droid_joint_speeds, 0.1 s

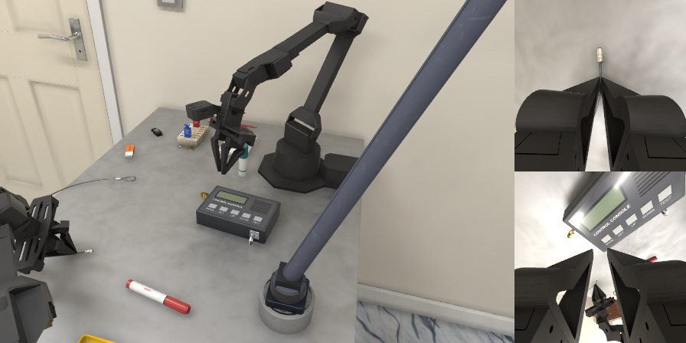R joints 53 -27 139 8 46 3, 206 -240 124, 14 36 -92, -72 67 16, 16. L joints 42 59 37 26 77 56, 457 -4 13, -20 -41 -89, -36 88 -32, 2. Camera -32 449 608, 18 -81 -56, -97 -25 5

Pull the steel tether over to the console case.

[0.00, 0.00, 0.03, 0.05, -0.06, -0.14, 0.75, 0.09, -0.12, 0.18, -0.03, 0.00, 0.07, 1.00]
